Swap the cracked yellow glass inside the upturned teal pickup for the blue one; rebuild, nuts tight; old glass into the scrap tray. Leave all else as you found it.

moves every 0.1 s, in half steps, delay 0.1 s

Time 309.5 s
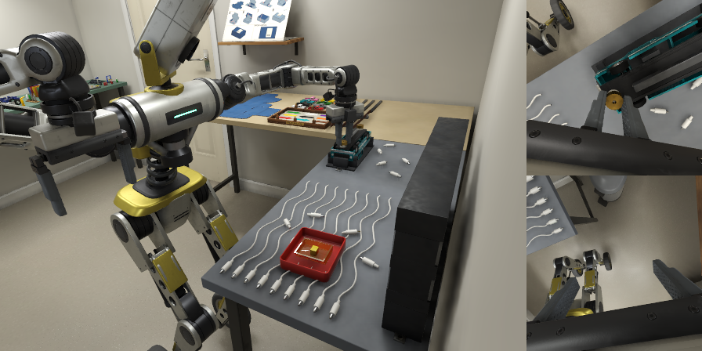C527 R431571369500600500436500423110e361532377 L564612511500600500600500507023e523565570

L500500500500620500500
L500500500500620500500
L500500500500620500500
L500500500500620500500
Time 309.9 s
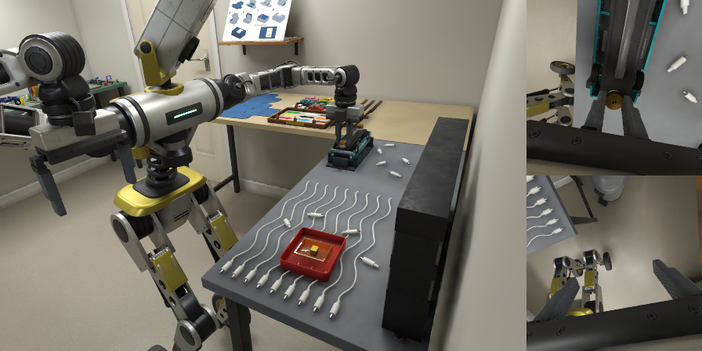C527 R431571369500600500436500423110e361532377 L564612511500600500568500427023e523565570

L500500500500620500500
L500500500500620500500
L500500500500620500500
L500500500500620500500
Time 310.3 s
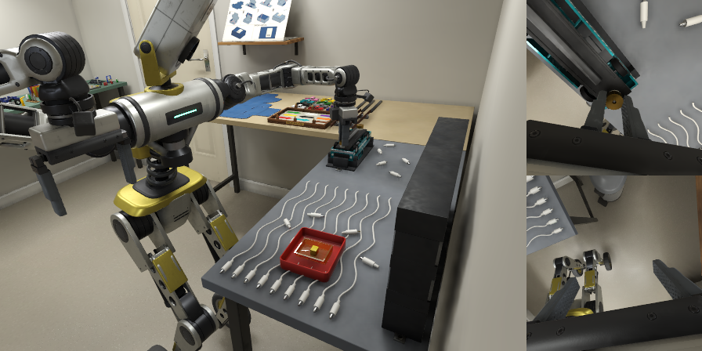C527 R431571369500600500436500423110e361532377 L564612511500600500485500401023e523565570

L500500500500604500510
L500498500500520500500
L500498500500432500500
L500500500500390500500
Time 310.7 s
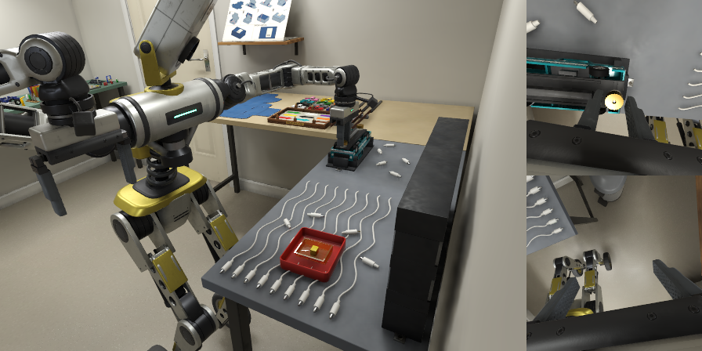C527 R431571369500600500436500423110e361532377 L564612511500600500448500414033e523565570

L500500500500382500500
L500500500500380500500
L500500500500380500500
L500500500500380500500
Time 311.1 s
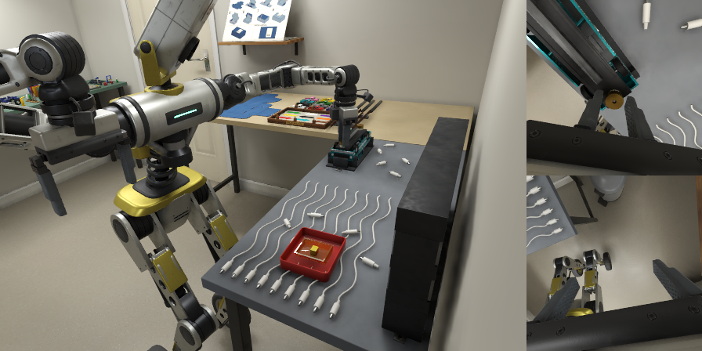C527 R431571369500600500436500423110e361532377 L564612511500600500533500406033e523565570

L500500500500380500500
L500500500500380500500
L500500500500380500500
L500500500500380500500
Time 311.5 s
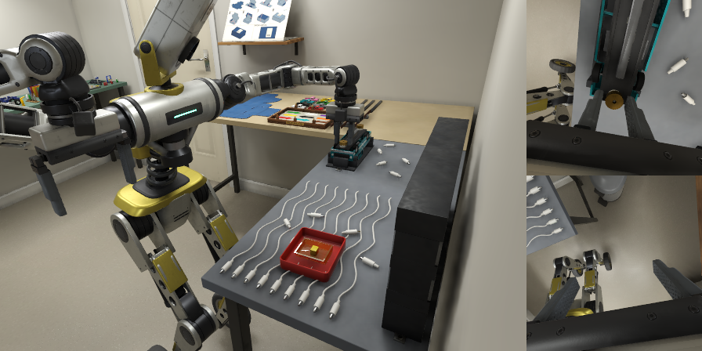C527 R431571369500600500436500423110e361532377 L564612511500600500594500466033e524565570

L500500500500380498500
L500500500500380498500
L500500500500380500500
L500500500500380500500
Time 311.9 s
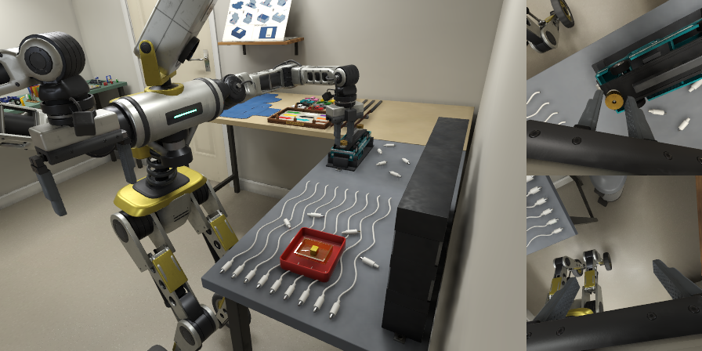C527 R431571369500600500436500423110e361532377 L564612511500600500585500552033e523565570

L500500500500380500500
L500500500500382500500
L500500500500382500500
L500500500500380500500
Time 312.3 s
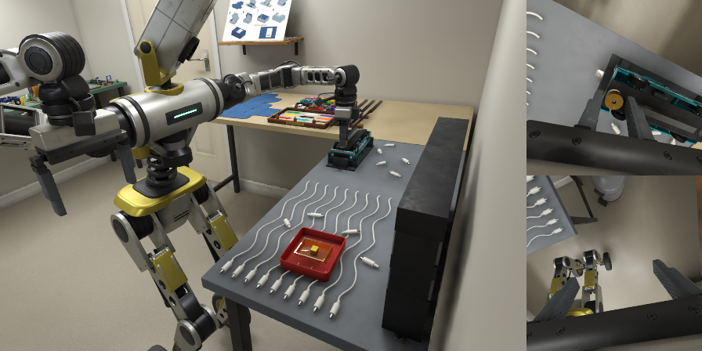C527 R431571369500600500436500423110e361532377 L564612511500600500513500599033e524565570

L500500500500380500500
L500500500500380500500
L500500500500380500500
L500500500500380500500
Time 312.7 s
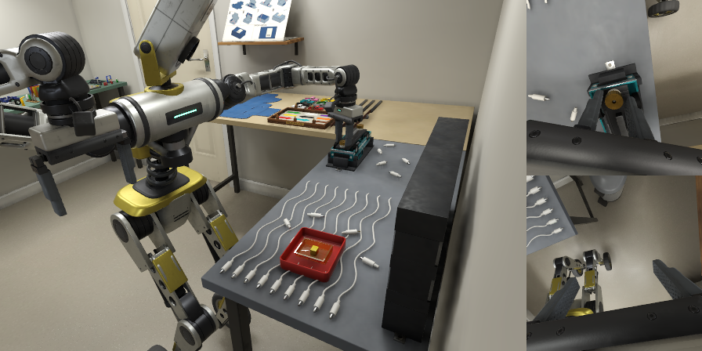C527 R431571369500600500436500423110e361532377 L564612511500600500431500572033e523565570

L500500500500380500500
L500500500500380500500
L500500500500388500500
L500500500500430500500
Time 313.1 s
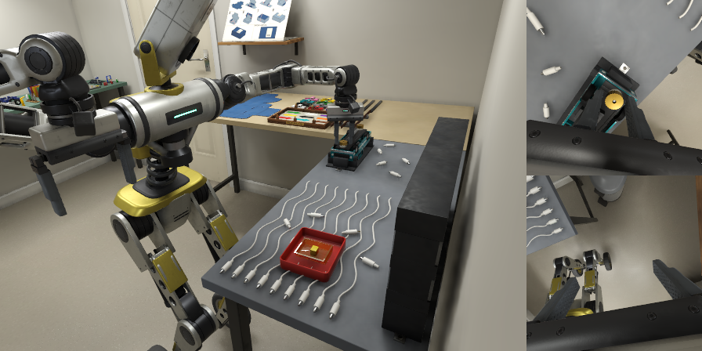C527 R431571369500600500436500423110e361532377 L564612511500600500400500492033e523564571

hold
L500500500500496500500
hold
hold
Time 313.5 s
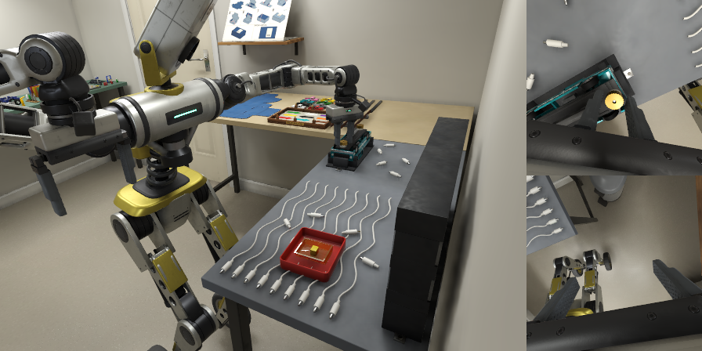C527 R431571369500600500436500423110e361532377 L564612511500600500404500471033e523564571

L500500500500550500486
L500500500500600500500
L500500500500618500500
L500500500500620500500
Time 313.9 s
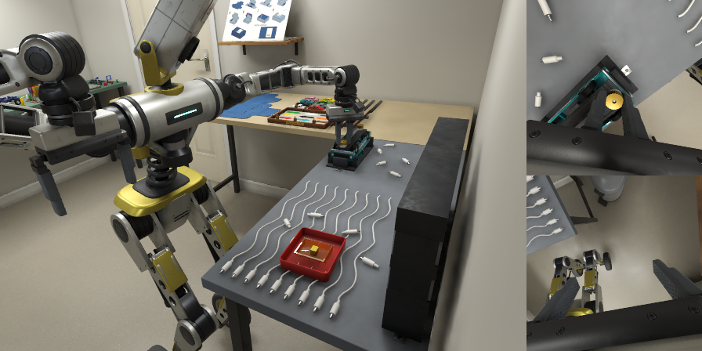C527 R431571369500600500436500423110e361532377 L564612511500600500402500518023e523564571

L500500500500620500500
L500500500500620500500
L500500500500620500500
L500500500500620500500
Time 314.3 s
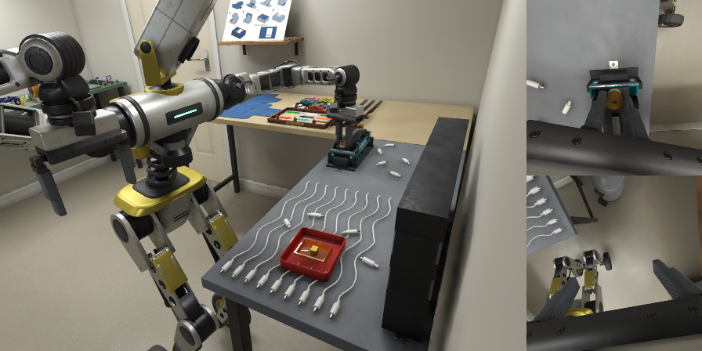C527 R431571369500600500436500423110e361532377 L564612511500600500452500588023e523565570

L500500500500620500500
L500500500500620500500
L500500500500620500500
L500500500500620500500
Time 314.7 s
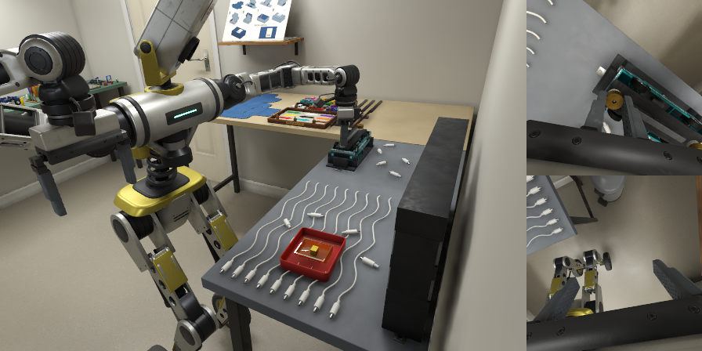C527 R431571369500600500436500423110e361532377 L564612511500600500538500592023e524565570

L500500500500620500500
L500500500500620500500
L500500500500620500500
L500500500500620500500
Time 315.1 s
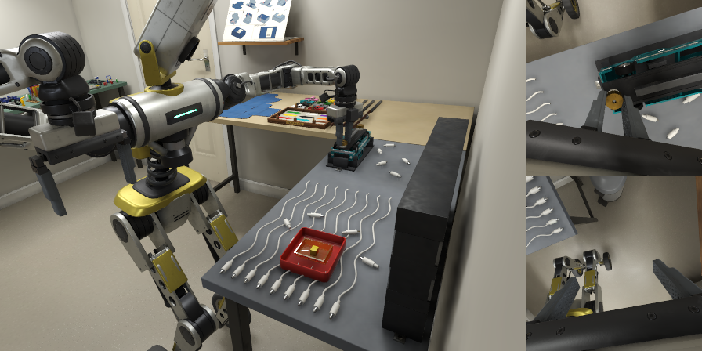C527 R431571369500600500436500423110e361532377 L564612511500600500596500528023e524565570

L500500500500620500500
L500500500500620500500
L500500500500620500500
L500500500500618500500
